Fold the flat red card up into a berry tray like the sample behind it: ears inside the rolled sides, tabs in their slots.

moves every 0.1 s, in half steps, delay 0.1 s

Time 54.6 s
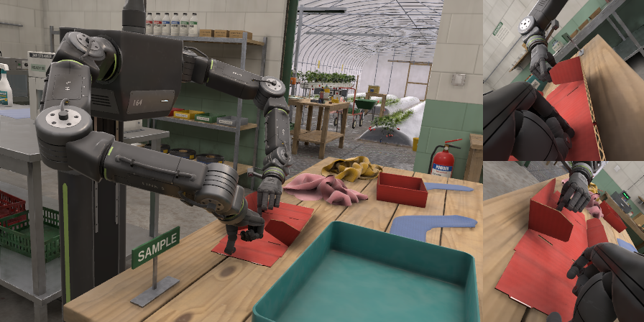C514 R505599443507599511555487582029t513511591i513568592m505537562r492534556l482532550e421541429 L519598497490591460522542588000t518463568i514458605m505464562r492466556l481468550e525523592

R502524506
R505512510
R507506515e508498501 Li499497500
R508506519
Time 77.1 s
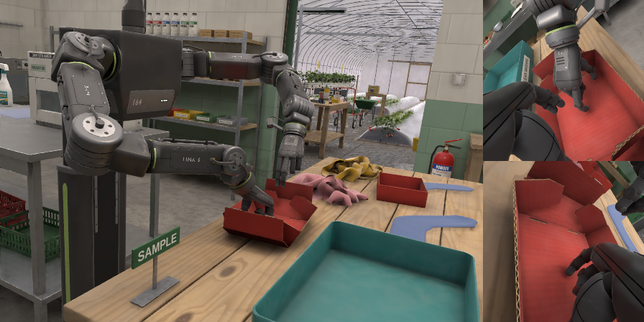C514 R515598482500600499590500544043t512501600i513578601m505537562r492534555l482533550e431543435 L534573508500600501528499596075t513504604i520417605m505415605r492466556l483468550e527503597

L550490596484528505500i500504500m500506500e483534586
Rt499500500 L547494595490522505500t500495501m500503501e482522574
L543500591496512502500t500481500i499509501m500509500r500500498l500500498e483512562
L539510583502506500500t500498500i500501500m500502500r499500500l500499500
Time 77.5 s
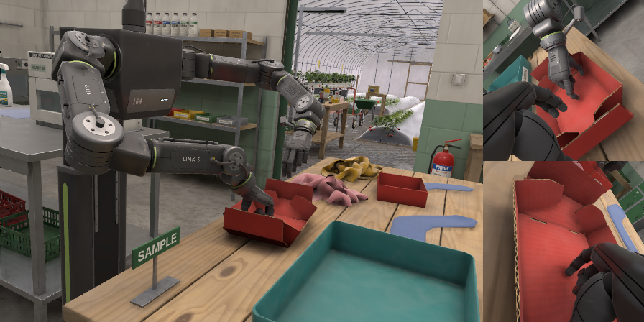C514 R515599483501600499590500544043t512501600i512577601m505537562r492534555l482533550e431543435 L542571523498600494540506591062t513496605i520422605m505421606r492466555l483468550e525508609

L534520576506502498500t500487499i500508500m500508499r500500499l500499499
L526534556t500510499i501497499m500498500r500500501l500500501
L517546533502500500500
Ri501501500 L502550498494500502500i500495500
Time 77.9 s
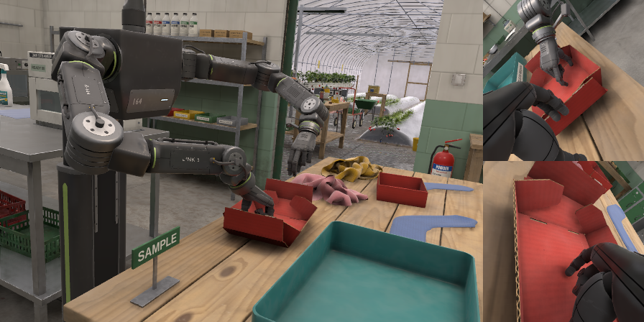C514 R515599483501600499590500544043t512501600i512577601m505537562r492534555l482533550e431543435 L547577534498600496541504591062t513497605i520423605m505422605r492466555l482467550e523510615

Rt499501501 L488548469487500507500
L476534446479500510500
L469518434473498512500e504538476
L469506432471498512500e502534478
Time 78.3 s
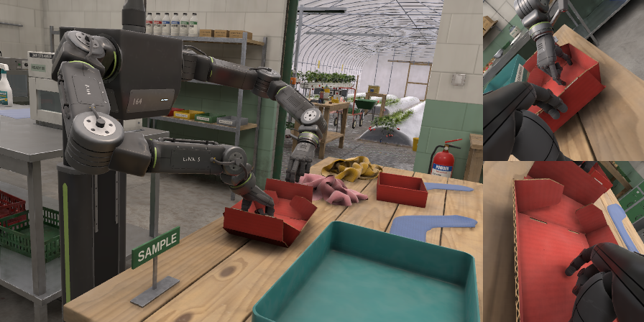C514 R515599483500600499590500544043t512501600i513577600m505537562r492534555l482533550e432543435 L543582527494599487541515590065t513500604i520422605m505422605r492466556l482467550e523516612

L471504434473498512500
L473508440479500510500
L478514448485500507500
Ri501501501 L480520455488500505500i500499500
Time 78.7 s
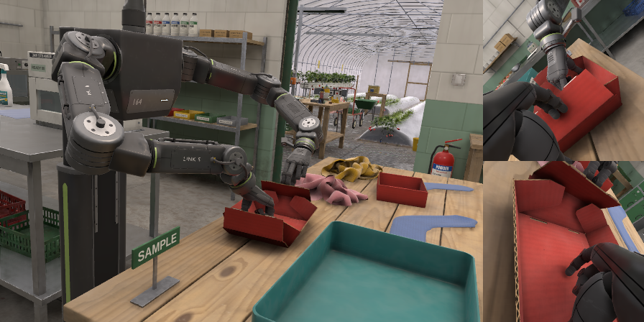C514 R515599483500600499590501544043t512501600i513577600m505537562r492534555l482533550e432543435 L539583516488596473539529587065t513500604i520422606m505422605r492466556l482467550e523521608

Rt499501500 L483526465492500505500
L488528473494500502500
L491530483
L495530488
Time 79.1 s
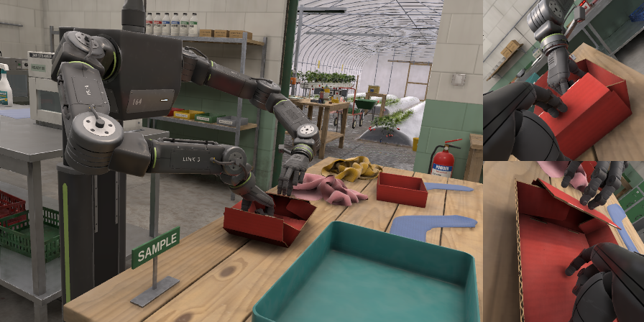C514 R515599482500600499590500544043t512501600i513578601m505537562r492534555l482533550e431543435 L537586512487594470538533586069t513500604i520421605m505417605r492466556l482467550e523526605

R498518498 L498528494i500501500m501505501
R496506498502500500500 L500522498m501507501
R494486500 Li500503500m501509501
R494450500502488500500 L500512502i500505500m500511500
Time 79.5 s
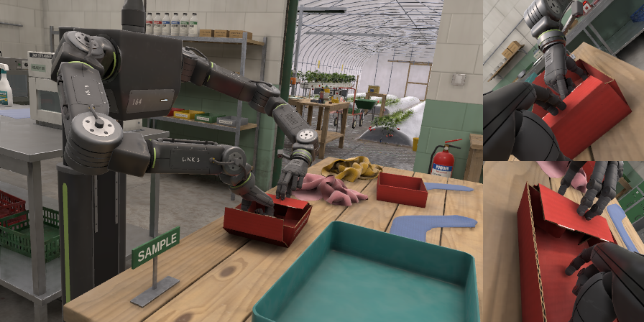C514 R515598482500600500590500544043t512502600i513579601m505537562r492534555l482533550e431543435 L536588511486594469538534586071t513500604i520417605m506414605r492466556l482467550e522528604

R494410500500472500500 Li500506501m500512501
R494386496500460500500t501499500i499499499 Li499507501m499514500
R493384489500454500500 Li499507501m499514500
R494398474502454500500 Li499508501m499515500
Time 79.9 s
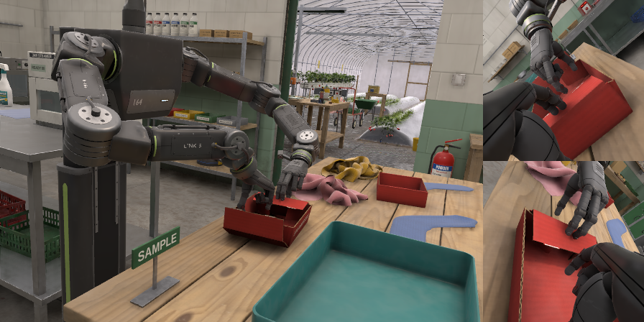C514 R514584482501600500581500558043t512501600i513578600m505537562r492534555l482533550e432535431 L536588510486594468538535586070t513500604i520419605m506416605r492466556l482467550e522528604

R495416456504454498500t501500500 Lm500516500
R495440436506454496500 Li499508501m500517500
R496456418508454495500 Lm500517500
R495470408508454495500 Li499508501m500518500
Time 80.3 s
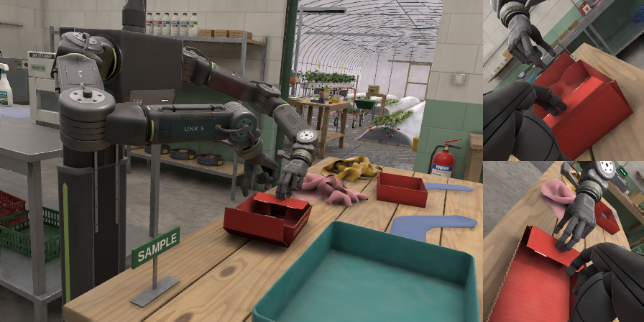C514 R513572473502600502564497577043t512501600i512577600m505537562r492534555l482533550e430530427 L536588510486594468538535586069t513500604i520420605m506417605r492466556l482467550e522528604

R495478408508458495500 Lm500518500
R497486434506470496500 Lm499519500
R499494464 Li499507501
Lm499519499
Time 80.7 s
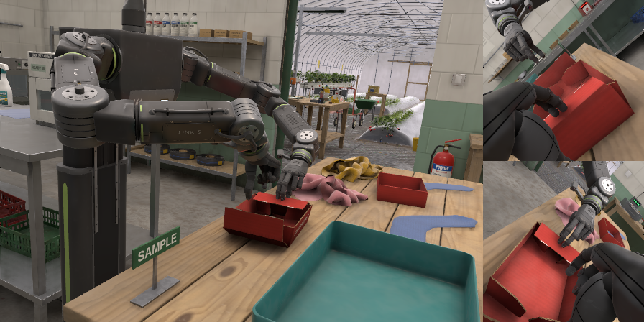C514 R513570461504600507548492587043t513501600i512577600m505537562r492534555l482533550e429529427 L536588510486594468538535585067t513500604i520422605m505419605r492466556l482467550e522527604

Li499507501m500520499
R500500502498498500500
Li500505501m500518499
Li500504501
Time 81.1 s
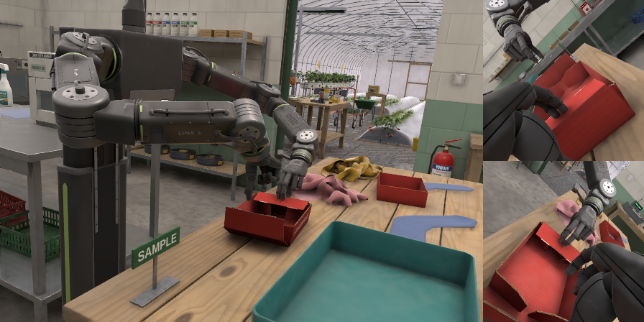C514 R513570460504600506547493588043t513501600i512577600m505537562r492534555l482533550e430529427 L536588510486594468538535585065t513500604i520424606m505421605r492466556l482467550e522528604

hold
Li499503501
hold
R502498506 Li499502500
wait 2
Li500501500
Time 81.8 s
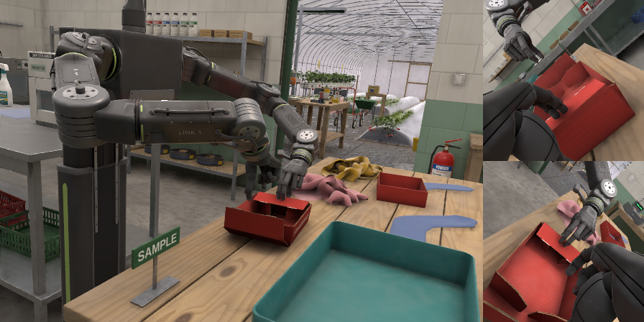C514 R513569461504600506547493588043t513501600i512577600m505537562r492534555l482533550e430529427 L536588510486594468538535585065t513500604i519423606m505421605r492466556l482467550e522528604

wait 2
Rt500499500i500501501m500500501 Li500501500
Rt500497502i502504503m500501510
Rt501493503i504506504m499509527 Li500500499
Rt501491503i505507503m499533539
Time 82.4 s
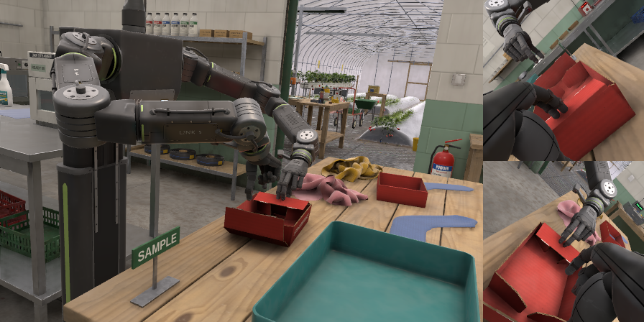C514 R513569461504600506547493588049t513498602i514582603m505537574r492534555l482533550e430529427 L536588510486594468538535585065t513500604i520423605m505421605r492466556l482467550e522528604

Rt501492502i505505502m500550532 Lm500517498
Ri504503501m501540516
Rt499498500i503503500m501524502 Li500499501
R500500502m501510500
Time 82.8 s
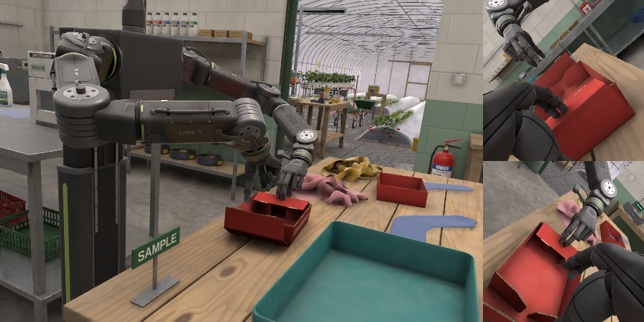C514 R513569461504600506547493588081t513490603i520588605m505584605r492534555l482533550e430529427 L536588510486594468538535585066t513500604i520422605m505421605r492466556l482467550e522528604

Rm500505500
R493504483500496500500t500505501i500493501m500492500 Lm500518499
R482510449500488500500t500511501i500488501m500489500
R470514420500484502500t500512501i500488501m500489500e485488489
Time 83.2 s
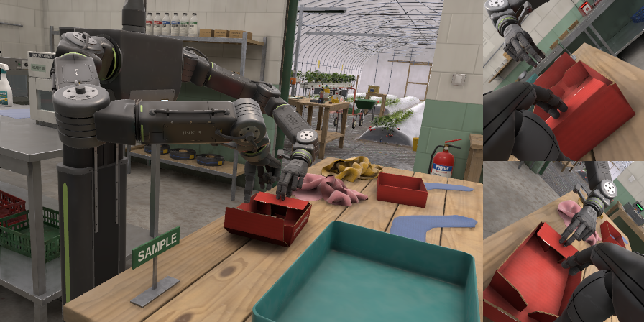C514 R512570458504600506545493589074t513495604i520582606m505582605r492534555l482533550e429529427 L536588510486594468538535585066t513500604i520421606m506421605r492466556l482467550e522528604

R463512409498488502500t500512500i500489500m500489500e479476484
R463512413496492502500t500511500i500489500m500488500e477468482
R464514419494498502500t500511500i500490500m500489500e479470484
R471526434494500502500t500508500i500498500m500497500e485482489 Lm499518499
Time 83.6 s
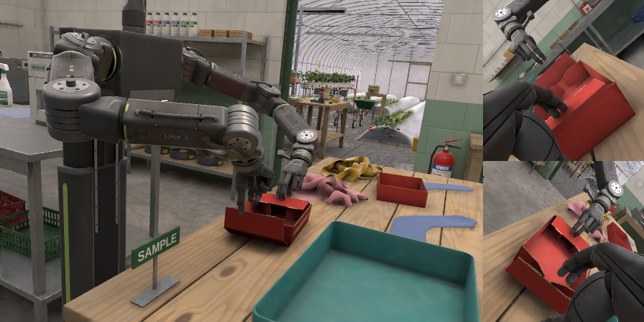C514 R506572444502600505540494592047t513509605i520568606m505568606r492534555l482533550e425525424 L536588510486594468538535585066t513500604i520421606m506421605r492466556l482467550e522528604

R480540453t500501500i500499500m500498500 Li500501500
R493548485502500500500t500500499i500498500m500498500
R510550521510500495500t500511498i499491499m500492498r500500499l501500499
R522538552517500491500t500501500i500498500m500499500r500500501l501500500
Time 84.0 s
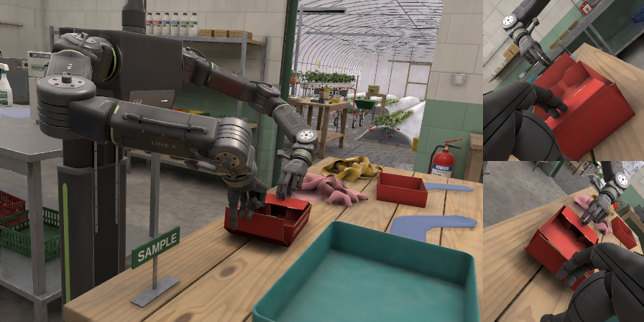C514 R504579439502600506540494591039t513513604i520565606m505564605r492534555l482533550e425526424 L536588510486594468538535585066t513500604i520421605m505421605r492466556l482467550e522528604

R532520576525500488500t500500501
R537506585529500488500t500496501
R539496589531500488500 Li500501499
R539500587527500488500
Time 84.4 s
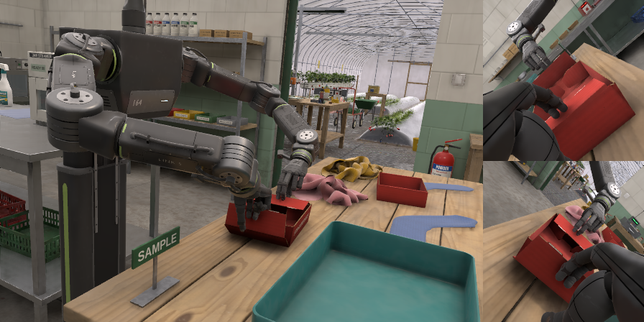C514 R510581453509597522539476589039t513514605i520565606m505565605r492533556l483533550e427532427 L536588510486594468538535585066t513500604i520422605m505421605r492466556l482467550e522528604

R537506583523500488500
R532516574515500493500t500504499i500497499m500498499 Li500501500
R527528564t501513498i499494499m500494498r500500498l500500499
R520534549494500502500t501520495i499491498m500490497r500500497l500500498
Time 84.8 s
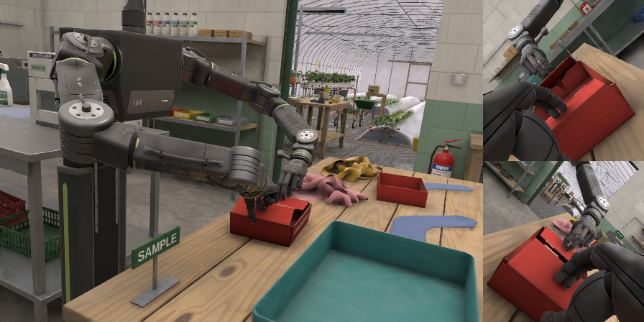C514 R515583464513594530538467587032t513518604i520562605m505563605r492534556l483533550e431537431 L536588510486594468538535585066t513500604i520422605m505421605r492466556l482467550e522528604

R513534533479500510500t502526492i499487497m500487496 Li500500501m500518500
R508526519465500515500t501517495i499490498m500490498r500500497l501500498
R505522512459500517500t501508498i500495499m500496500l501500498 Lm500517500
R503524508461500517500t500502500i500500501m500500501r500500498l500500498 Lm500516500
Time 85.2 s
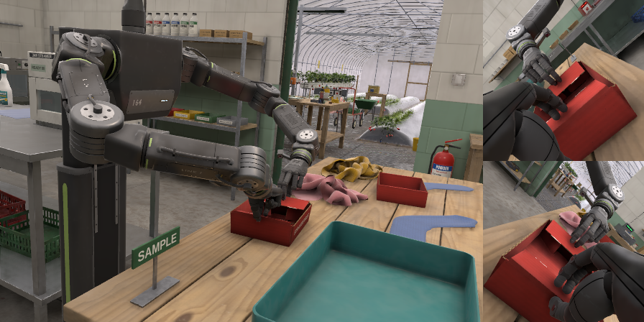C514 R517586467508598517539481590012t514529602i519554603m505554602r492533552l483533547e435535432 L536588510486594468538535585064t513500604i520422605m505424605r492466556l482467550e522528604

R500530500465500517500t500497501i500503501m500503502e526472502 Lm500514500
R498534494473500512500i500503502m500504502r499501499l499501499e518484503
R495536490r499501500l500501500 Lm501514499
R499520490t500502500i500499501m500500501 Lm501513500
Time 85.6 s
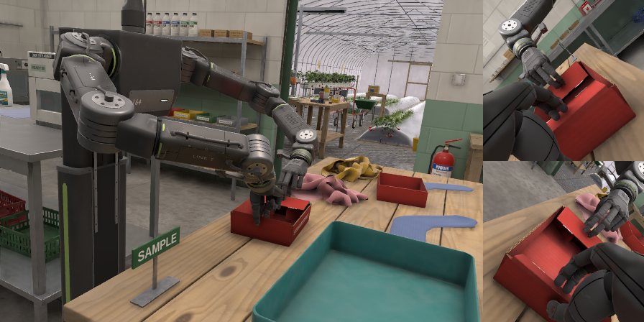C514 R516590467500600501540498592019t513526603i519557605m505557604r492534551l482534546e438532432 L536588511486594468538535585065t513500604i520422606m506423605r492466556l482467550e522528604

R496506494i500497500r500500501l500500501 Lm500513500
R496502494t500502500m500497500
Rt500502500i500496499m500497500r500500501
R498502496 Lm500512500
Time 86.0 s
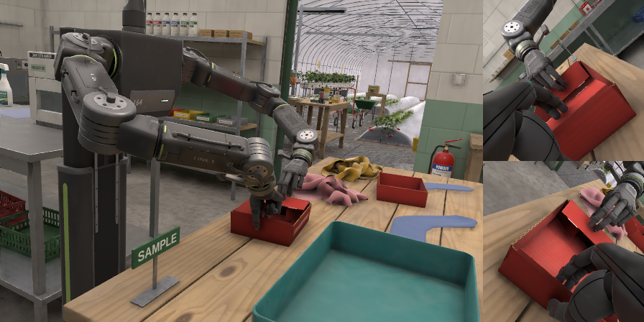C514 R516591466501600500540500592016t514528603i520557605m505557605r492534552l482534547e438532432 L537588511486594468538535585065t513500604i520422606m506423605r492466556l482467550e522528604

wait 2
Lm499512500
Lm499511500
Lt500498500m499510500
L498508504t500492500i500506500m500503500
L498498506504498500500t500487500i500511500m500501500
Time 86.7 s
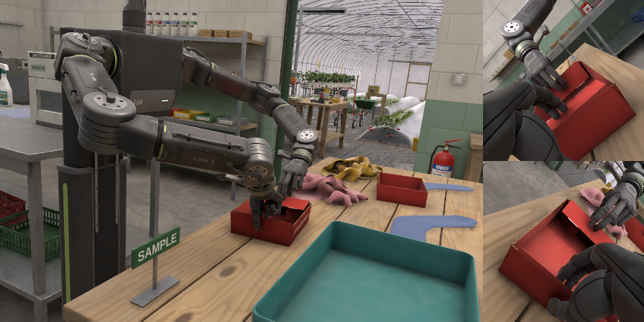C514 R516591466501600500540500592015t514529603i520557605m505557605r491534552l482534547e438532432 L536588511486594468538535585064t513499604i520422606m505423605r492466556l482467550e522528604

L496488502502498500500t500498500i499500500e504488502
L496476500498498502500t500496500i500502500m500505500r500500499l500500499e504484504
Rt500502500i500497500m500497500 L494472494496500502500t500495500i500503500m500508500r500500498l500500498e504488500
Rt500504499 L493470492t500491500i500506500m500508500e500496502
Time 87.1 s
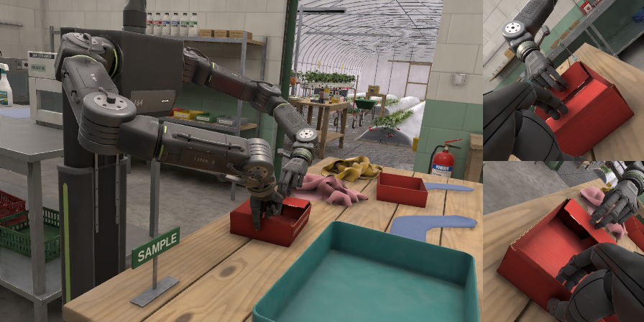C514 R516591466500600500540500592014t514528603i520555605m505555604r491534552l482534547e438532432 L536586511486593467537536586054t513492604i520425605m505425605r492466555l482467550e523526605

Rt500506498i500496499m500497499 L493478489t500491500i500506500m500507500r500500498l500499498
Rt500508498i499495499m500496499r500501499 L493486487t500490499i500507500m500506500r500500498
Rt500509498m500495499 L488504481504500498500t500490498i500507499m500507499r500500498l500499498
Rt501510497i499495499m500495499l501500499 L486520475508500495500t500489498i500508499m500508499r500500498
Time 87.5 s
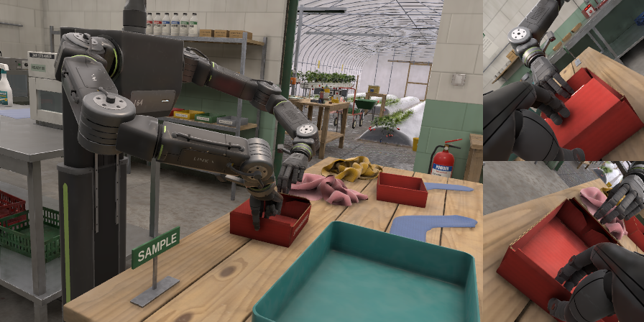C514 R516591466500600500540500592012t513529603i520554605m505554605r491534552l482534547e438532432 L535583509485593467537537585034t513480604i520433605m505434605r492466553l482467547e523526605

Rt501511496i499494498m500494498r500500499 L486530473517500491500t501490498i499508499m500508499r500500498l500500498
Rt501513495i499493498m499493497 L488530479529500488500t501491498i500507499m500507499r500499498l500500498
Rt501513495r500500499 L491524485539500483500t500495499i500505500
Rt501515494i499493498m499493497l500501499 L493520492541500483500t500499500i500501500m500503500l501500500
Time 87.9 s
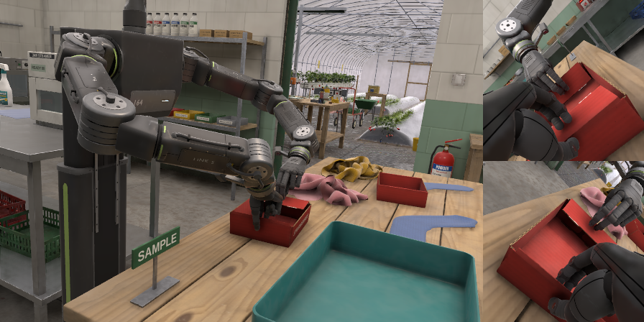C514 R516591466500600500540500592010t513530603i519552605m505552605r492535551l482534546e438532432 L534587506489597476539526588017t514472602i519442604m505442604r492466550l482466545e525522598

Rt502516494i499493498 L496520498539500483500t500500501i500499501m500501501r500500501l501500501
Rt503517493i499493498m500493497r500501499 L500524504533500485500l500500502
Rt503518493i500492498l500500499 L503526510525500490500r500500502
Rt503518492i499491497m500492497r500500499 L505518510t500497499i500501500m500501501l500500501
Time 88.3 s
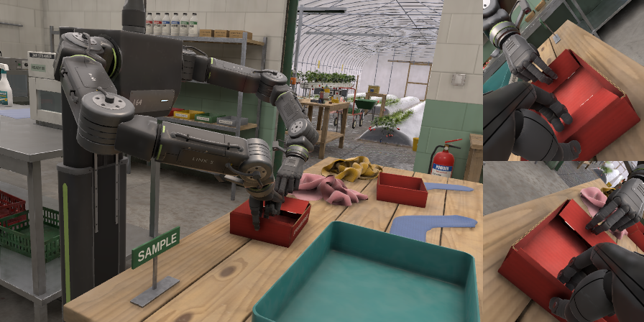C514 R516592465500600500540500592006t513532602i519551604m505551604r492535550l482535545e438532432 L534589506498600496540504592020t513475604i519442605m505443604r492465551l482466546e527516592

Ri499490497m500491497r500500499 L501506510t500495499i500503500m500504500
Rt502518492i498489496m500490496r500500499 L499504508t500495499
R496504502t503519492i498488496m500489496l500500499 L498510506500500498500t500494499i500503499m500505499
R498514500t503520491m499489495r500501499 L498518504t501493498i500504499m500506498r500500499
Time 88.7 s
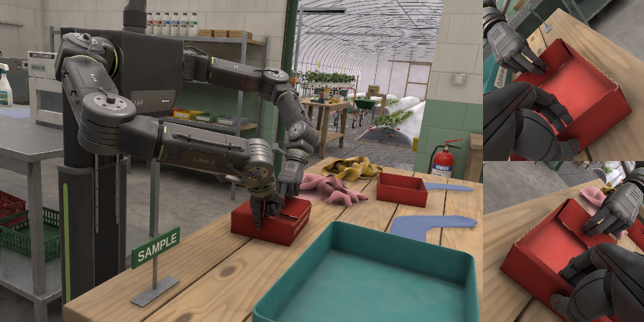C514 R516591466500600500540500592003t513534602i519550605m505550604r492535549l482534544e438532432 L535591507500600500540500592015t513472603i520444605m505444605r492465552l482466547e527515591

R498516500t503521490i498487495m499488494l500501499 L498518502t501493498i500505499m500506498
Rt503522489i499487495m499488494r500501499 Lt501492498l500500499
R500512502 Lt501491497m500505499
Lt501489496i499503499m500505499r499500499
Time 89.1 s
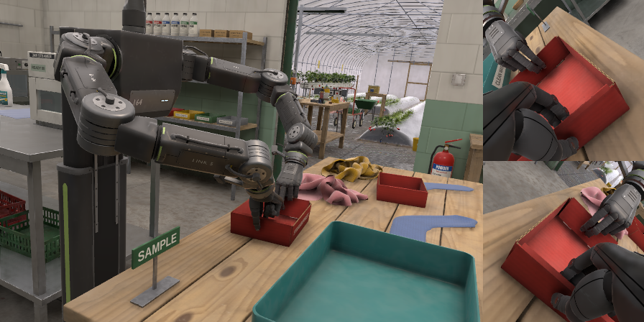C514 R516592466501600500540500592000t513536602i520549605m506549604r492536548l481535543e438533432 L534593507500600500540500592010t513470603i520447604m505448603r492465551l482466546e527516591

Lt501488496i499504499m499506499
Lt501487496i499504499
R498510502 Lt502486495i500505499m499506498r500499499l500499499
Lt502485495i500505499m500507498
